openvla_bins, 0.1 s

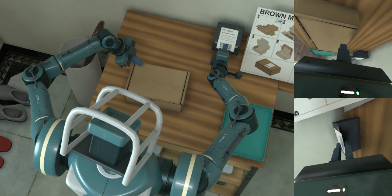R 338 -214 1811, 28 -68 67, -5 69 72, 13. L -29 -145 1734, 60 39 70, 20 -92 34, 0. Base. Camera 1613, -3 -45 -89

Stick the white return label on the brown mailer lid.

128 128 128 128 128 128 1 128 128 128 128 128 128 0 128 128 128
